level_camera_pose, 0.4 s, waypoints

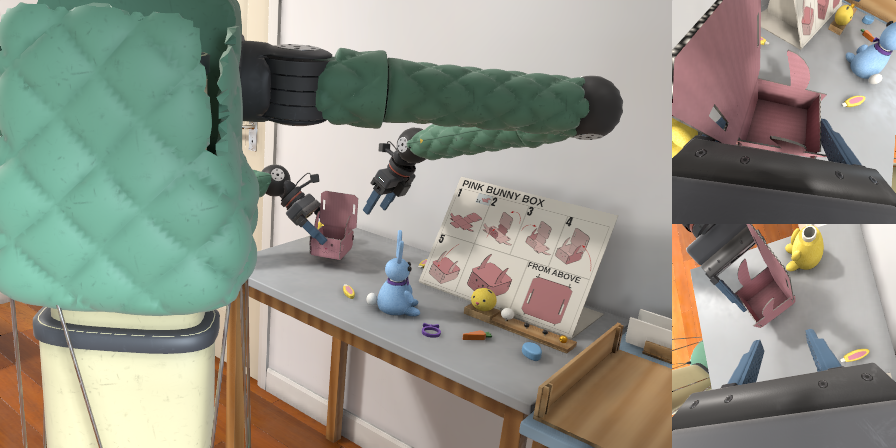R 139 524 1737, -36 88 31, 68 2 74, 60. L 18 625 1791, 75 61 -25, -32 0 -95, 95. Camera 707, 2 32 95, 100 -6 0
R535631684464588531568502574060 L505656698575561475468500405095

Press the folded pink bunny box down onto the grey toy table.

R541620684479593531583500555060 L505662697576561477471500404093
